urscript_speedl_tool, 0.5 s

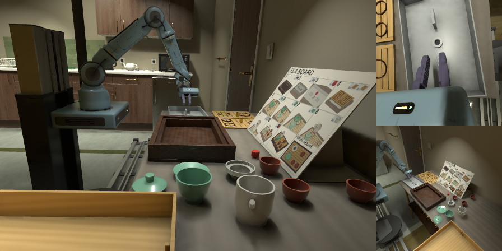R -10 210 1141, 9 64 -76, -99 0 -12, 19. Base. Camera 1098, 1 28 96, 100 -3 0

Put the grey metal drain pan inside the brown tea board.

speedl(in_tool([-0.028, 0.000, 0.022, -0.01, 0.01, 0.00]), a=5)
rq_move(188)
set_base([0.000, 0.000, 0.000])
